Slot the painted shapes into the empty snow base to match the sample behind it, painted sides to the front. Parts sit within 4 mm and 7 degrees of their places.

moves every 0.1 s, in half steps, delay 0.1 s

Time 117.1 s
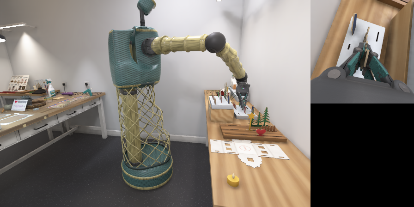C516 R658591540486583446403500524002e588482503

R500488503
hold
hold
hold
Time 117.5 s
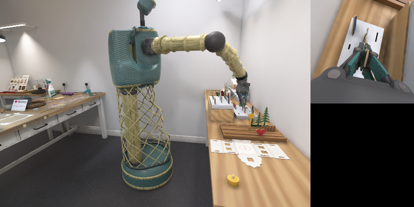C516 R659589541486583446403500524002e588481502

hold
R498498501
hold
R498498501
R498498504
hold
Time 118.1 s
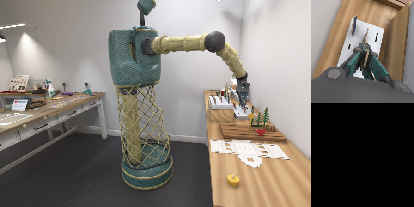C516 R658589541486583446403500524002e588481502

R500498503
hold
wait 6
R498506501
R498512501
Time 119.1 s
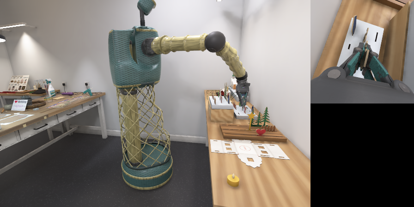C516 R658589541486583446403500524002e588481503

R498516501
R500516503
R500514503
R498514501501500502500
